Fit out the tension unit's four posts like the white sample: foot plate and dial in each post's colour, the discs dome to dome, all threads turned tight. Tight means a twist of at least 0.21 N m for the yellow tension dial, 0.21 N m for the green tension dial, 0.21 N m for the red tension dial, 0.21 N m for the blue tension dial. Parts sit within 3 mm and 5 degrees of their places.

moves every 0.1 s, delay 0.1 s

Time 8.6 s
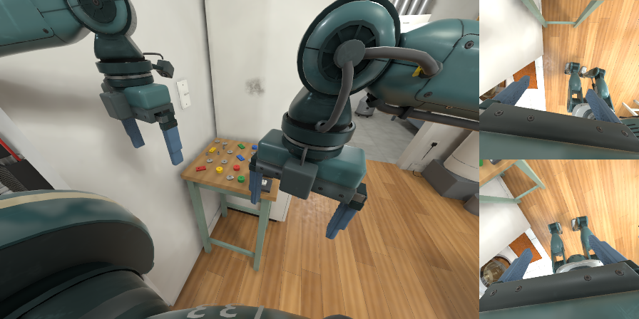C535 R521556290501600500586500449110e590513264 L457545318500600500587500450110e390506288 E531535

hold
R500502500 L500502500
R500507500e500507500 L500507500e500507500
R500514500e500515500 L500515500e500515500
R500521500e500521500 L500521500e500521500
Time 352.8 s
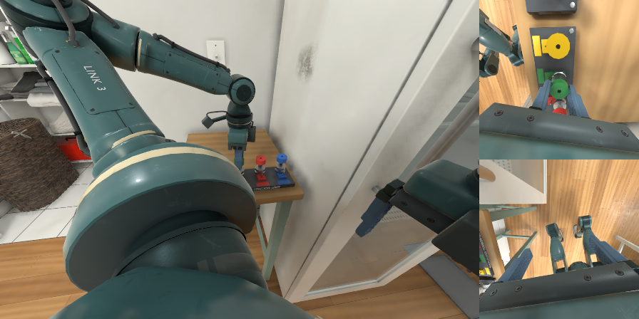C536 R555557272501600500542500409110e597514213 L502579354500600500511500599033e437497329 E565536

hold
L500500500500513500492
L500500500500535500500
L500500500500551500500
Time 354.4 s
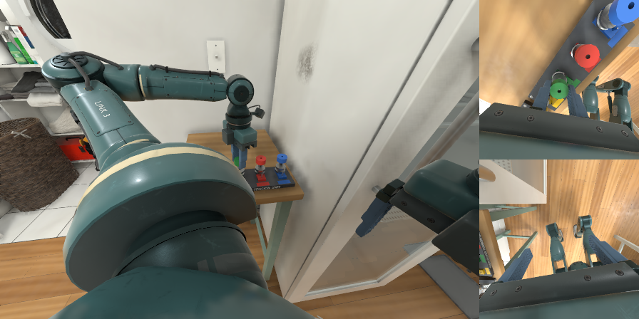C536 R555557272501600500542500409110e597514213 L501579354499600500542500409032e429517336 E565536

L501500500500557500500
L501500500499557500500e499514505
L501500500499558500500
L501500500500558500500
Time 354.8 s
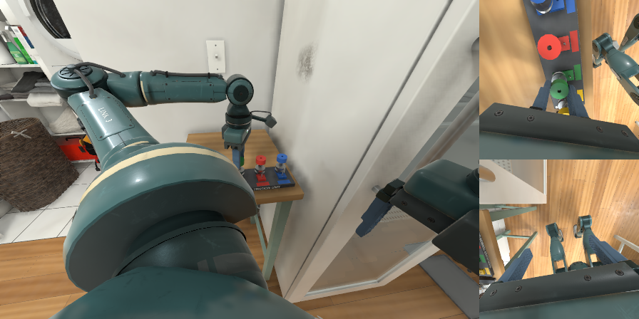C536 R555557272501600500542500409110e597514213 L501579355500600500463500407032e428521338 E565536

L501500499500558500500
L501500499499557500500
L501500499499557500500
L500500499500557500500
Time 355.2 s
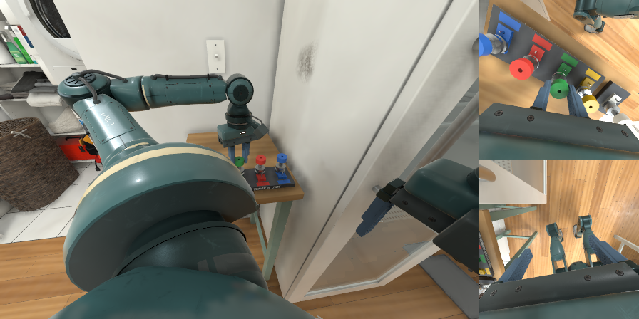C536 R555557272501600500542500409110e597514213 L502579355500600500406500465032e428524339 E565536

L500500499500558500500
L500500499500558500500
L500500499500558500500
L499501499500557500500e501508502
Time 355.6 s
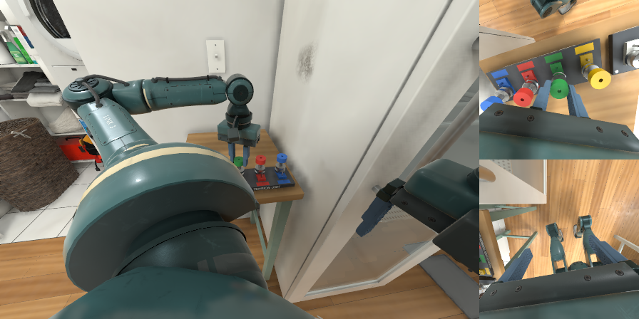C536 R555557272501600500542500409110e597514213 L502579355500600500411500545032e428527339 E565536

L499501499500557500500
L499501499500545500500
L499501499500523500500
hold
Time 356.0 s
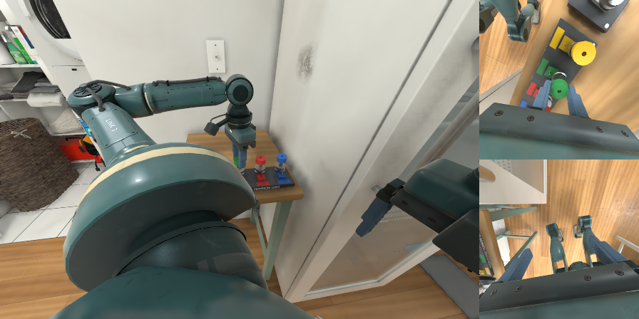C536 R554557272501600500542500409110e597514213 L502579355500600500461500592032e428530340 E565536

hold
L499500499500500500510
hold
L499500500
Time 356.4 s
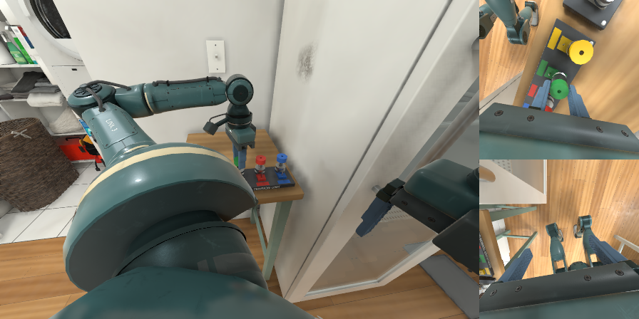C536 R554557272501600500542500409110e597514213 L502579354500600500464500593039e428530340 E565536

hold
L500501500500496500500
L500500500500477500500
L500500500500456500500
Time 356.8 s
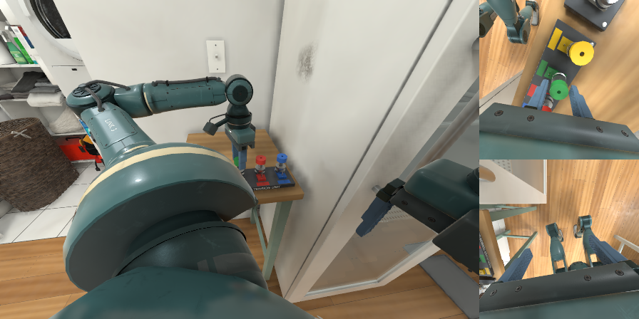C536 R555557272501600500542500409110e597514213 L502579354500600500459500591042e428530340 E565536

L500500500500445500500
L500500500499443500500e502497500
L500500500499442500500
L500500500500442500500
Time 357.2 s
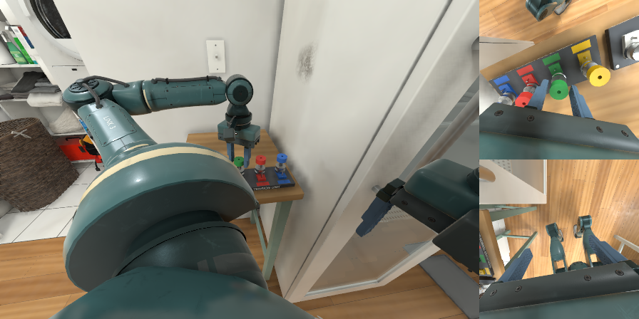C536 R555557272501600500542500409110e597514213 L502579355500600500407500536042e428527339 E565536

L500500500500442501500
L500500500500442500500
L500500500500442500500e500495498
L500500500500443500500
